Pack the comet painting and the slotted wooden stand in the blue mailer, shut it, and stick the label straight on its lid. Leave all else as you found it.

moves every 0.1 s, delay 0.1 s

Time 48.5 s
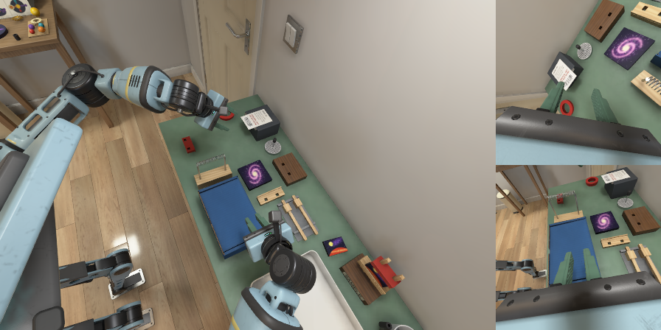C558 R511664306469565570590497543020e483652209 L495657396560574531449565444052e387627393

L512531545517518503500
L508524530512513502500
L504513514506506501500
L502505504503502500500
hold
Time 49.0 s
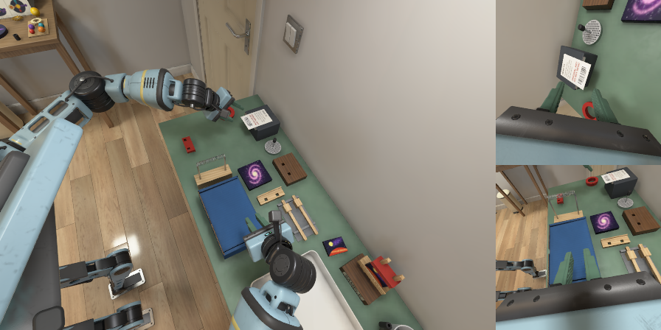C558 R511664306469565570590497543020e483652210 L499667411563570533438571468052e387634395

hold
hold
L510512505
L519523509500501501500
L522527510
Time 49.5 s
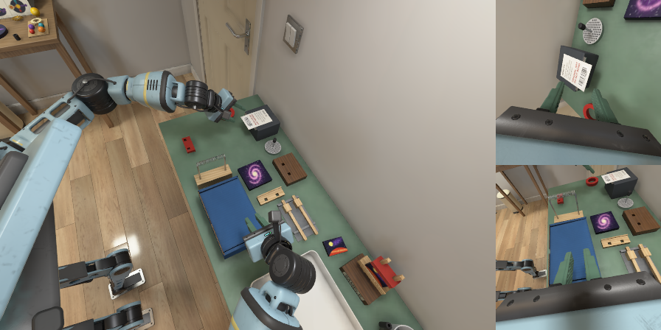C558 R510664306469565570590497543020e483652210 L503672413563571532437571468052e391637392

R500500500 L520522509
L517520508
L516517507500500499474
L511508505
L505498503
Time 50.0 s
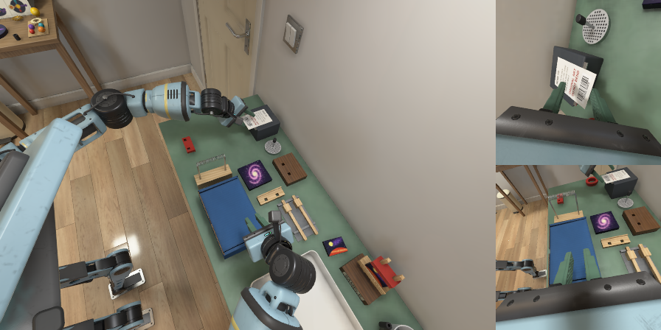C558 R510664306469565569590497543020e483652209 L512682417563571532437571468033e401643385

L502495502500500500467
hold
hold
hold
hold
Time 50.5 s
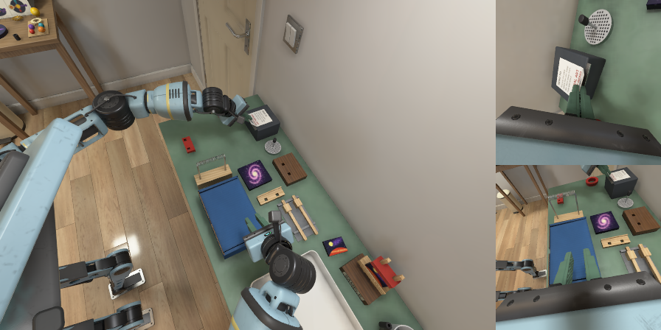C558 R510664306469565570590497543020e483652209 L512681417563571532437570468000e402642385

L500500500
hold
hold
L502488501
L503475501
L503464499
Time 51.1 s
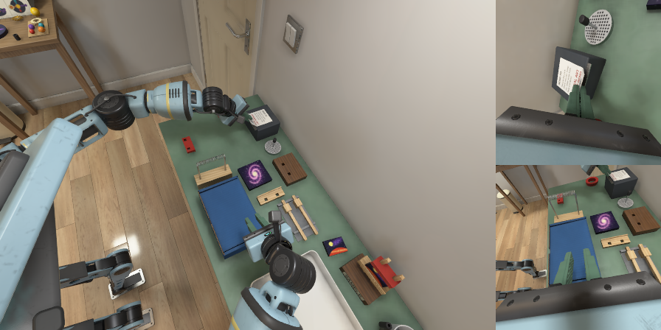C558 R510664306469565569590497543020e483652209 L513675417563571532437571468000e403640384

L499458493500500499500
L495455481
L491459469501500499500e485473507
L488471456501500499500
L487486446501501499500
